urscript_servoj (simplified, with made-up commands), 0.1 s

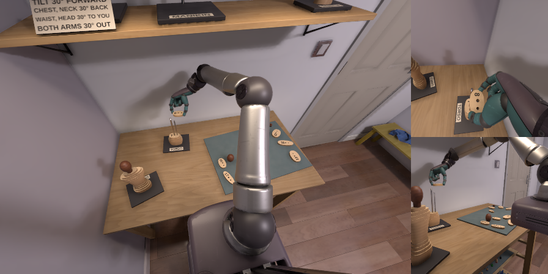R joints 14 55 31 58 21 71 -55, 628 152 260, -40 22 -89, 48 88 0, 33, tips 16 14 124, 15 79 126, 6 45 63, -10 43 56, -22 41 51. Torso joints 686. Base. Camera 17 138 805, 60 -13 -79, -21 -98 0
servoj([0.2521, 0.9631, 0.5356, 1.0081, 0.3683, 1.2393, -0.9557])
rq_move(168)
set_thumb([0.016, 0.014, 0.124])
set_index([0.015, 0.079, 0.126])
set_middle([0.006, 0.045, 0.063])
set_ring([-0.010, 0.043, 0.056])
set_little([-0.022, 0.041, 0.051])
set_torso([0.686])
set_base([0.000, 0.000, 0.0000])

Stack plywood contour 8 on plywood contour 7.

servoj([0.1226, 1.0740, 0.5276, 0.7750, 0.3297, 1.3412, -0.9052])
rq_move(209)
set_thumb([0.018, 0.032, 0.121])
set_index([0.017, 0.060, 0.123])
set_middle([0.006, 0.045, 0.062])
set_ring([-0.011, 0.042, 0.056])
set_little([-0.021, 0.041, 0.052])
